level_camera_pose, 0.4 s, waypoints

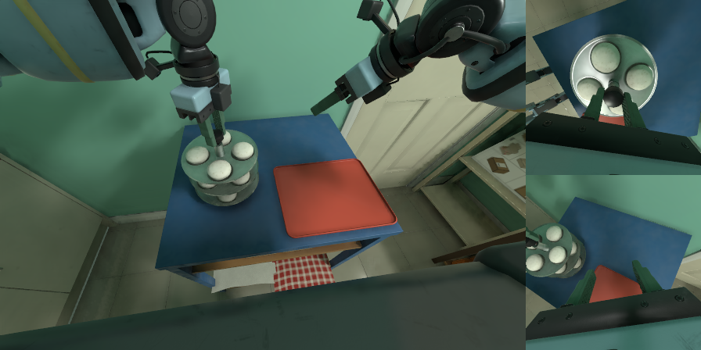R 145 215 372, -43 80 43, 70 -1 72, 66. L -106 258 312, 0 100 -1, 37 1 93, 32. Base. Camera 1249, 0 79 61, 100 0 0
R536554343457580543570499572066 L474565328500600499537501593032 B500500500

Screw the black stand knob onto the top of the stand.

L474566328500600500576501565000
